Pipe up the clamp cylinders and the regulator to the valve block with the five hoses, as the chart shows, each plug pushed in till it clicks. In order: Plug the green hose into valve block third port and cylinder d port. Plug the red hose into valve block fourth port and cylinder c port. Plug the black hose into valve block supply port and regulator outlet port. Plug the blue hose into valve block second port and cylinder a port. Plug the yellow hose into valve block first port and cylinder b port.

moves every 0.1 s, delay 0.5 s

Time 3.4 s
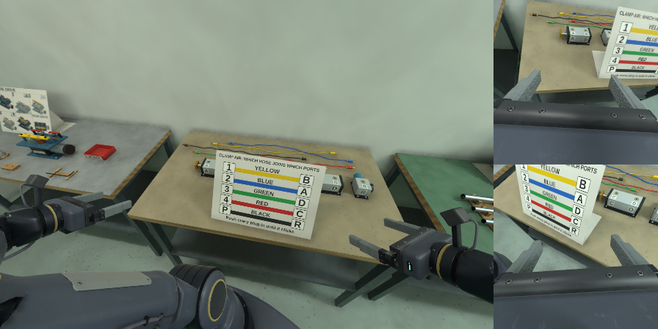C543 R574608307465559573592505540110e576538197 L404611332537552577592488464110e441543250

hold
R500497500 L500497500
R500490500e500491500 L501490500e500491500
R501482500e500482500 L501482500e500482500
R501476500e500478499 L500476499e501478500
R500476499e499479498 L500475499e502478500
R500476499e499479499 L500476500e501478500
R501480500e500479501 L500480500e499479500
R501486500e502479503 L500485500e497481500
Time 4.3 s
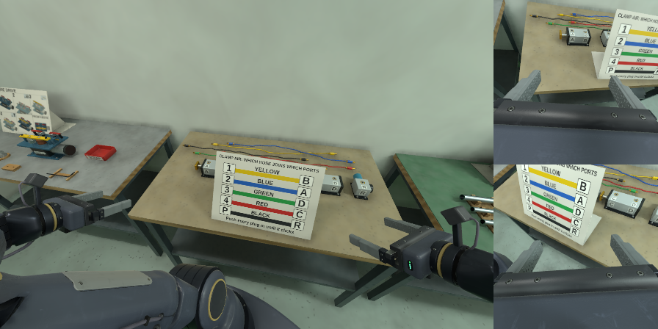C543 R575608307465559573592504540110e576538197 L405610332537552577592488464110e441543250

R500493500e502487503 Le497489500
hold
hold
hold
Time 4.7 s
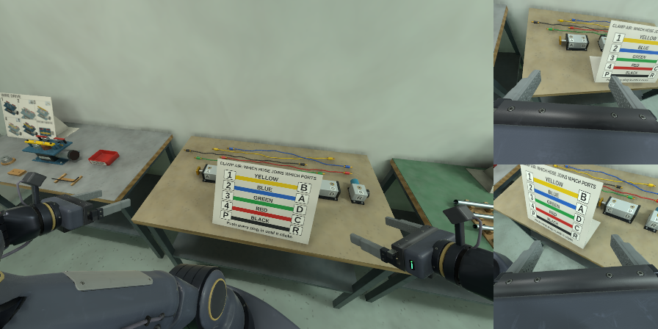C543 R575607307465559573592504540110e575538197 L404609332537552577592488464110e441543250

hold
hold
B506502506
B517505517
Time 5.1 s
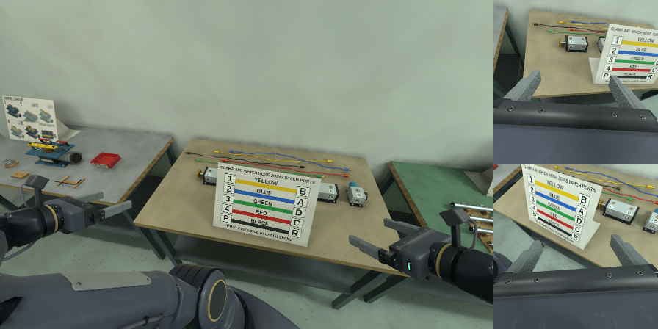C543 R575608307465559573592505540110e576538198 L404611332537552577592488464110e441543250

B530509529
R502502504 B540513539
B548516547
B554519554
B557520557
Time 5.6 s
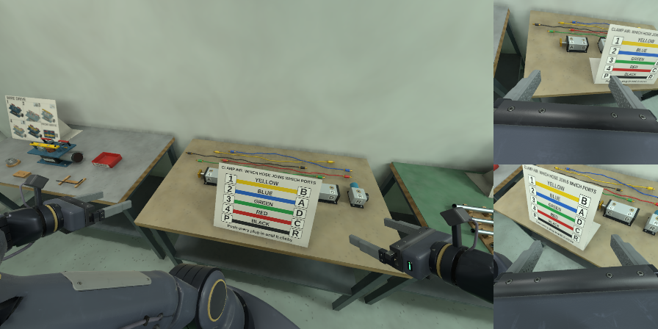C542 R575608308465559573592504540110e576538199 L404611333537552577592488464110e441543252

B560521560
B557520557
B555519555
B547516547
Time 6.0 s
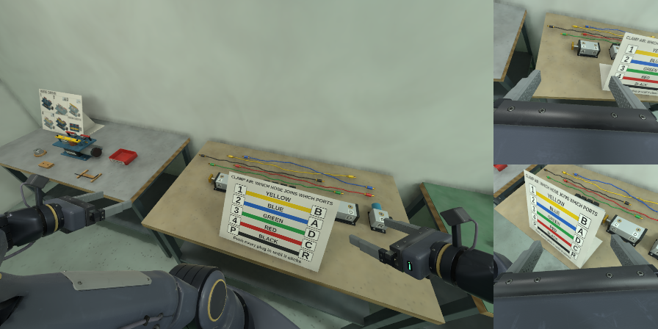C543 R575609307465559573592505540110e576538198 L404611333537552577592488464110e440543250

B538513538
B530510529
L500499498 B517505517
hold
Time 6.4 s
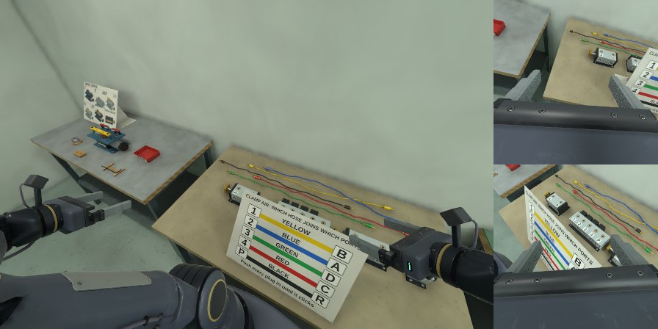C543 R574609307465559573592505540110e575538197 L404611332537552577592488464110e440543250

hold
hold
hold
R504504502498499499460 L506503505499502503460
